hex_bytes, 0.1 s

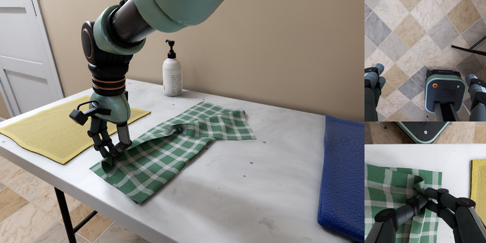R -163 296 424, -14 99 4, -86 -15 49, 0, tips 0 -5 143, 12 7 145, -12 7 145. L -824 270 530, 0 100 0, 97 0 25, 126, tips 0 75 145, 12 -74 147, -12 -74 147. Camera 1078, -1 47 88, 100 2 0

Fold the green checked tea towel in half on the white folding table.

82E83C84E7DD7D17F2FFF800800800800800800800800800800800800800800800000800800800800800800800800800
